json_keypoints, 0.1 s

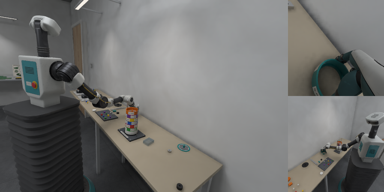R 639 -333 28, 0 -1 -100, 98 -17 0, 96, tips 15 -15 122, 24 104 125, 6 98 125, -10 40 65, -22 39 58. Base. Camera -595 -936 609, 90 36 -26, 39 -92 7
{"arm": {"points": [638.9, -332.7, 147.5, 582.2, -323.4, 27.3, 696.4, -343.6, 27.8], "thumb": [14.6, -15.4, 121.8], "index": [23.9, 104.0, 124.8], "middle": [6.2, 98.2, 125.3], "ring": [-9.7, 40.5, 64.6], "little": [-21.6, 39.4, 58.5]}, "base": [0.0, 0.0, 0.000]}

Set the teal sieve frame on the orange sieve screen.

{"arm": {"points": [639.0, -332.7, 146.5, 587.1, -324.3, 26.5, 690.8, -342.7, 26.6], "thumb": [15.6, 16.7, 127.5], "index": [23.2, 90.8, 127.7], "middle": [6.2, 86.9, 125.3], "ring": [-9.7, 40.3, 61.6], "little": [-20.5, 40.3, 55.5]}}
